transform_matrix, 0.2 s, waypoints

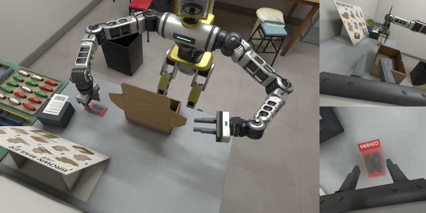R 549 -286 841, 0 0 -100, -100 -8 0, 66. L 507 221 979, 27 -94 -19, -96 -28 1, 30. Base. Camera 898 233 1630, -51 -23 -83, -44 90 2
right matrix: 0.075 -0.997 0.004 0.549 -0.997 -0.075 0.002 -0.286 -0.001 -0.005 -1.000 0.841; gripper: 0.066
left matrix: 0.060 -0.961 0.269 0.507 -0.181 -0.276 -0.944 0.221 0.982 0.008 -0.190 0.979; gripper: 0.030
base: 0.000 0.000 0.000

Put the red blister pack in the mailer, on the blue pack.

right matrix: 0.077 -0.997 0.006 0.548 -0.997 -0.077 0.002 -0.287 -0.002 -0.006 -1.000 0.822; gripper: 0.063
left matrix: 0.058 -0.961 0.270 0.507 -0.179 -0.276 -0.944 0.221 0.982 0.006 -0.188 0.979
